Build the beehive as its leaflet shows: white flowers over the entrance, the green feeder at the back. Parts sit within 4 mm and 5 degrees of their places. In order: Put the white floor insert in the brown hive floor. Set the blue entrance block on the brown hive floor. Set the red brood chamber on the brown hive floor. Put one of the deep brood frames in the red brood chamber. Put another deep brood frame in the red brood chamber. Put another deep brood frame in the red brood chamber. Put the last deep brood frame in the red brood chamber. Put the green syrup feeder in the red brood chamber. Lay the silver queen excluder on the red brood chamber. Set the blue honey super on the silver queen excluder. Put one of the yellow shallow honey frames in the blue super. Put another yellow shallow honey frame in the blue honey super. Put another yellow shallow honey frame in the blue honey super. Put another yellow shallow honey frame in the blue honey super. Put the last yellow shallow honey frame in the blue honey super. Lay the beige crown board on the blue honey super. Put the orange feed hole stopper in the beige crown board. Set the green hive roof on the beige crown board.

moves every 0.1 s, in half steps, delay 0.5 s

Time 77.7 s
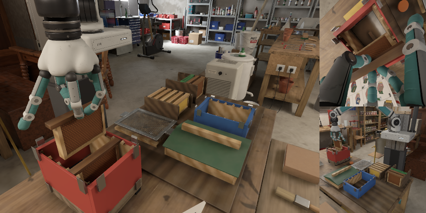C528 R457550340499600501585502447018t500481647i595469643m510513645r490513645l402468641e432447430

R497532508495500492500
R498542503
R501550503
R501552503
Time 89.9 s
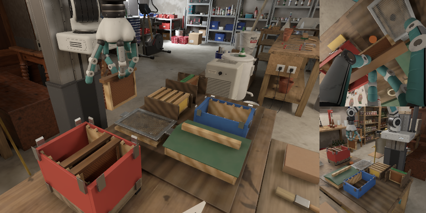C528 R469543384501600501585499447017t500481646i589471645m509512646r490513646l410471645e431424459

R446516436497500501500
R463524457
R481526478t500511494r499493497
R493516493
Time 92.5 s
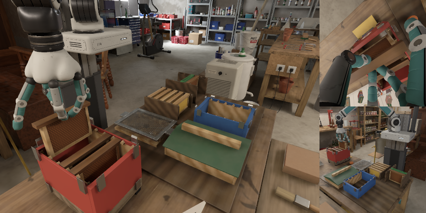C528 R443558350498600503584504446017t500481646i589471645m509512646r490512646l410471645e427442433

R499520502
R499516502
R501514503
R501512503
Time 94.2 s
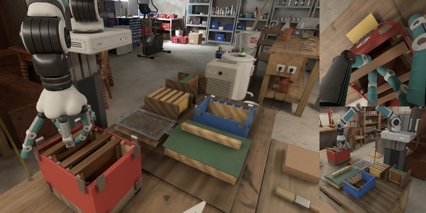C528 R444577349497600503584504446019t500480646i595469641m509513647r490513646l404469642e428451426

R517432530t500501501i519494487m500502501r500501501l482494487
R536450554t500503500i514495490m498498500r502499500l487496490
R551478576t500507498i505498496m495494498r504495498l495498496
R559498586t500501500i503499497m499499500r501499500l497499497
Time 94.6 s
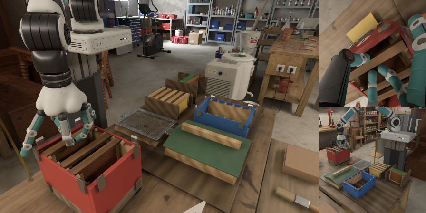C528 R444574349498600503584503446024t500477646i594470642m512515646r488515646l405469643e428450426

R558506587r500501500
R558510587t500502499i501500499m499499499r501499499l499500499
R558508587t500500501i501500499m501501500r500501500l499500499
R558508587501498498500t500501500m500500499
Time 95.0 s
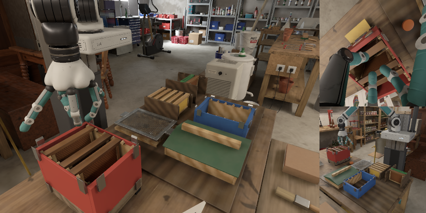C528 R450563358498600502584503446030t500475646i611464631m513518647r487518646l389464631e429441434

R558508587t500503499i498500502m499498499r501498500l502500502
R558510587t500507496i495501504m496494497r503495498l506502505
R558510587t500507496i494502505r504494497
R559508586t500504498i494502505m498497498r503496498l506502505
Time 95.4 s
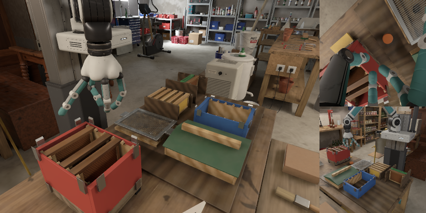C528 R463565377497600502584503446026t500478646i612464630m511516646r488517645l388464630e434434444

R559508586498500499500t500495504i504499496m504505503r497504503l495498495
R556508586t500494504i506498495r496505503
R556508586501500498500i506498495l494498495
R559510586
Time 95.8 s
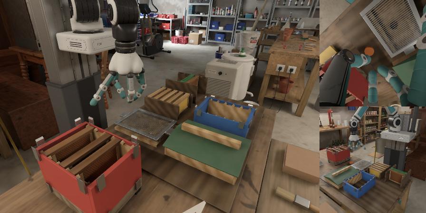C528 R478567398498600502584503446016t500483643i608465633m509512644r490513644l392465634e441429454

R559510586
R556510586
R556510586
R557510585
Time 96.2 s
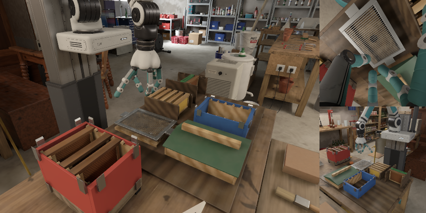C528 R489569415498600501584503446024t500479646i611464630m512516646r488516646l389464630e445428461

R558508583
R558508583
R557508585
R557510585
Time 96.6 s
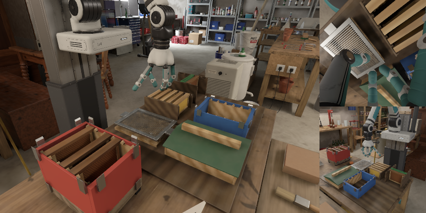C528 R502572434498600501584503446027t500478647i613463629m513517647r487517646l387463629e451428468

R560508584
R557508585501498498500
R556508583
R556510583501500498500
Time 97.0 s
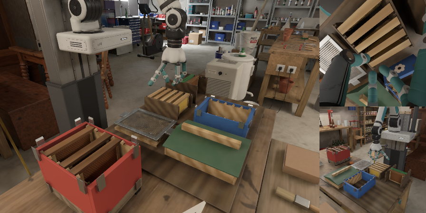C528 R517574456497600501584503446027t500478647i613463629m513517647r487517646l387463629e461430477

R558508583
R556508579
R547508571
R535506553
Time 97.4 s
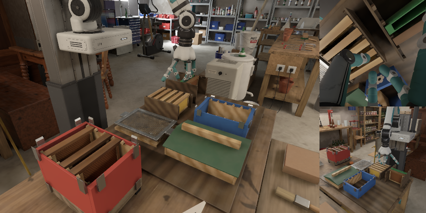C528 R528576473498600501585502447027t500478647i613463629m513517647r487517646l387463629e467433484

R523502534
R509498515
hold
R496498500
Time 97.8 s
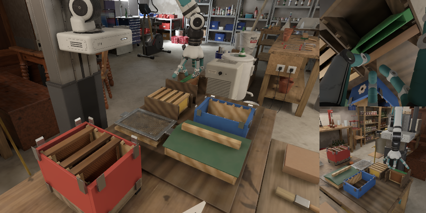C528 R541579491498600501584502446027t500478647i613463629m513517647r487517646l387463629e474438492

hold
hold
hold
R497498498
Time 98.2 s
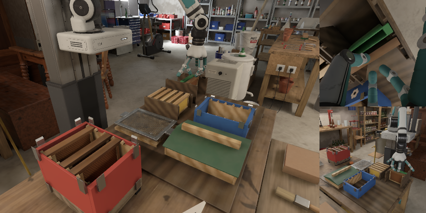C528 R545579498498600501584502446027t500478647i613463629m513517647r487517646l387463629e477441496

R496498495
hold
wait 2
R498510499
R497520498
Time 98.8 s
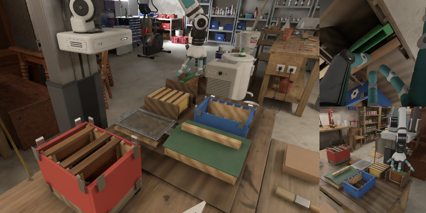C528 R545580497498600501584502446027t500478647i613463629m513517647r487517646l387463629e477441496

R496522500
R497516501498498499500
R498512499
R497512498
R497514498
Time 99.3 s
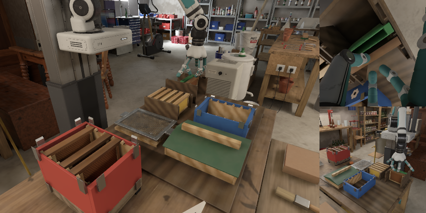C528 R545580497498600501584502446027t500478647i613463629m513517647r487517646l387463629e478442496

R497512501
R497506501
hold
Rm499498500r501499500
